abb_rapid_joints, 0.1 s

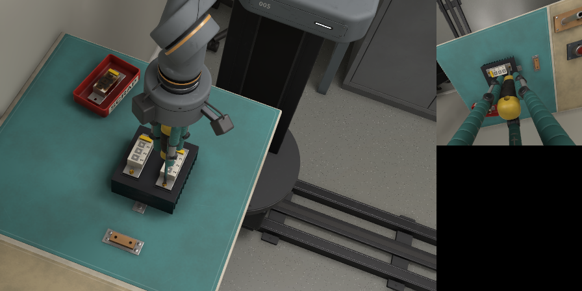R joints 59 -67 38 76 -22 78 50, 567 -76 1034, -1 -1 -100, 90 44 -1, 28. Torso joints 812. Base. Camera 1113 77 1915, -55 -7 -83, -33 93 14
MoveAbsJ [58.8,-66.7,38.3,76.1,-22.3,77.9,49.9], vmax, fine, tool0;
g_MoveTo 28.3;
Set_torso [812.2];
Set_base [0.0,0.0,0.0];

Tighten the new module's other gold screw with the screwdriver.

MoveAbsJ [58.7,-66.5,38.4,76.4,-22.1,77.8,76.6], vmax, fine, tool0;
g_MoveTo 19.4;
